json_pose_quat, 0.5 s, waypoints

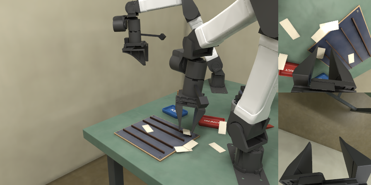R 399 -296 915, -4 0 -100, 3 100 0, 75. L 212 200 843, 13 8 -99, 99 0 13, 34. Camera 237 858 1212, 16 -92 -37, -99 -16 -2
{"right": {"position": [0.399, -0.296, 0.915], "rotation": [0.021, -0.016, -1.000, -0.002], "gripper": 0.075}, "left": {"position": [0.212, 0.200, 0.843], "rotation": [0.017, 0.704, 0.706, 0.074], "gripper": 0.034}}

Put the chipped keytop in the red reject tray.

{"left": {"position": [0.205, 0.177, 0.834], "rotation": [0.032, 0.704, 0.704, 0.082]}}
